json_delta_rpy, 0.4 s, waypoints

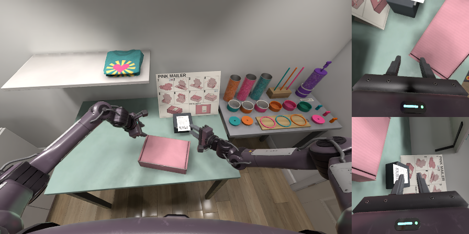R 579 -74 167, 71 63 -32, 37 5 93, 30. L 566 186 167, 31 -26 -91, -91 -35 -21, 47. Base. Camera 132 2 835, 62 1 -78, 2 -100 0

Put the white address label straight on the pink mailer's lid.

{"right": {"position": {"x": 21.0, "y": -31.0, "z": 7.4}, "rotation": {"roll": 2.5, "pitch": -9.7, "yaw": 4.6}}, "left": {"position": {"x": 10.0, "y": -42.3, "z": 2.5}, "rotation": {"roll": 10.3, "pitch": 0.7, "yaw": -13.7}}, "base": {"forward": -0.2, "left": -0.1, "turn_left": 0.0}}
